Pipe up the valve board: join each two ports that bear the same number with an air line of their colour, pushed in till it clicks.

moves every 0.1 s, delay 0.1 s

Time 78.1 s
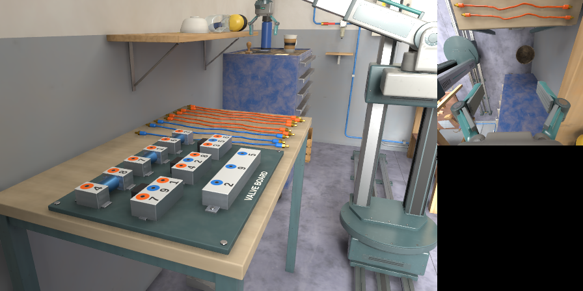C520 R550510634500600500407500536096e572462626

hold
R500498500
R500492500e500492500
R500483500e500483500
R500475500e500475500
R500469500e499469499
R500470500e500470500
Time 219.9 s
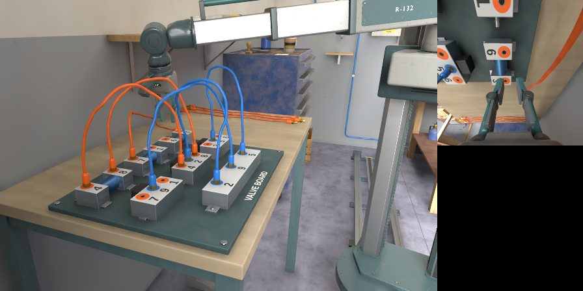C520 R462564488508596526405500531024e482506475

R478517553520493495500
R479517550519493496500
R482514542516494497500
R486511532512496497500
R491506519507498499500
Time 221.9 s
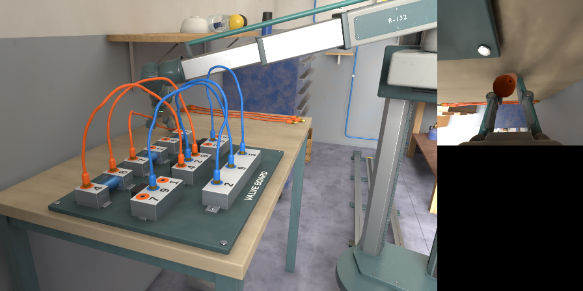C520 R462585527521583552408500538024e474531496

R500500500
R500500500500500500476
hold
hold
hold
hold
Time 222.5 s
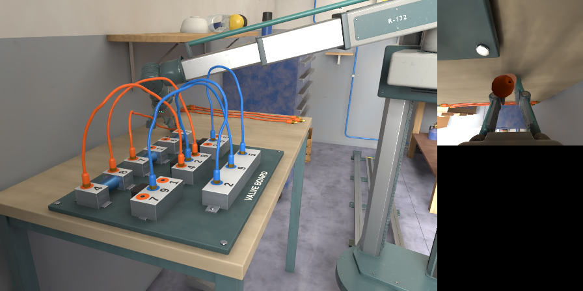C520 R462585527521583552408500538013e474532497

hold
hold
hold
hold
hold
R496491489
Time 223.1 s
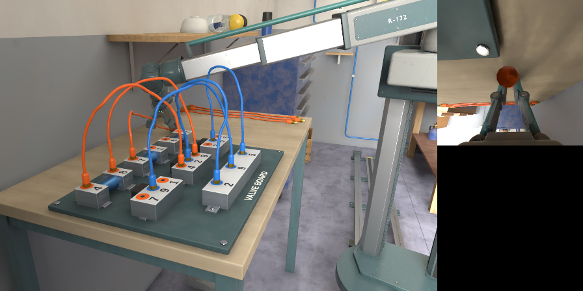C520 R462585527521583552408500538012e474532497

R492482476500501500500
R487472462500502500500
R485468453500503500500
R483467447499504500500
R483467444499504500500
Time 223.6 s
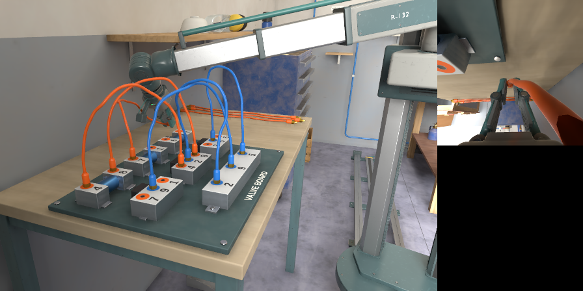C520 R456573511523583551409500541012e468521483

R483469444499505500500
R483469443499505500500
R483470443499506500500
R483470443499506500500
R483470443499506501500
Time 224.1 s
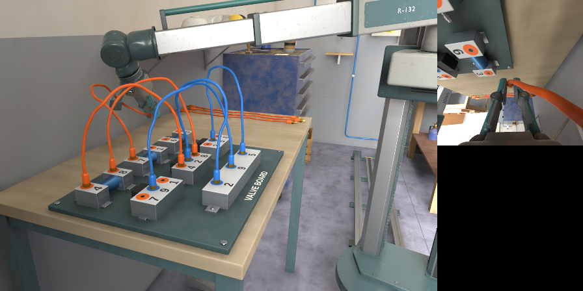C520 R449561488526584548412500548012e460511466

R484470443498507501500
R486469443497508502500
R488468443496510502500
R490466443496511503500
R492466443495513504500
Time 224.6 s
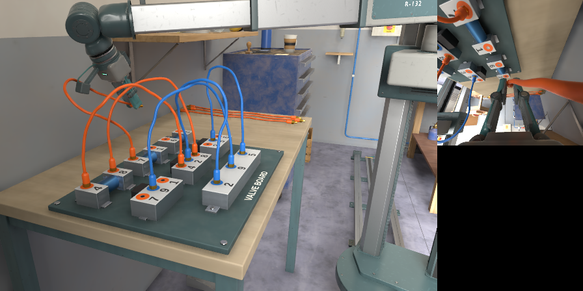C520 R442547462529586541419500558012e451498445

R493464444494515505500
R495464445493517506500
R497462447492518507500
R500463448492519508500
R501464452492519509500
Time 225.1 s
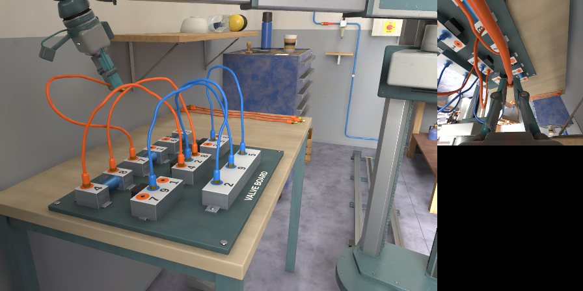C520 R439530437529592525436499576012e447480430

R502466456493519510500
R504467460493519510500
R505469462494520511500
R506471465495520511500
R507475466495519512500
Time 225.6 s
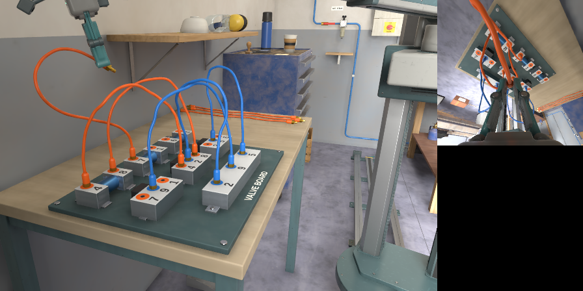C520 R441515418519598508462499592012e453463421

R508479467496518513500
R508484468496518514500
R509490470497518514500
R511496471497517515500
R513504473498516516500
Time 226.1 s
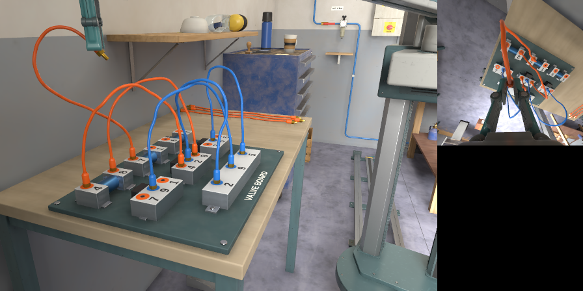C520 R444507404499600500490500599012e466454413

R514512475499516517500
R516523478501515518500
R518532481501514518500
R520544485502511519500
R522553488502510518500
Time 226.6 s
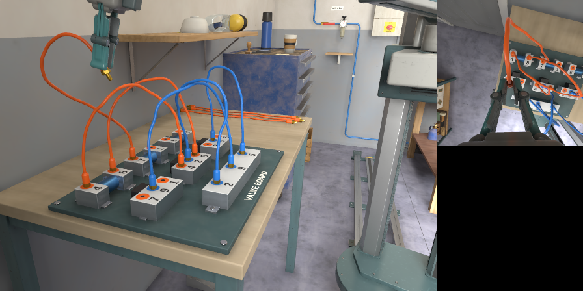C520 R451516393473596504514500599012e486462403

R522559491503508518500
R521561493503507517500
R520562494504506516500
R519561495504506515500
R516559496504506513500
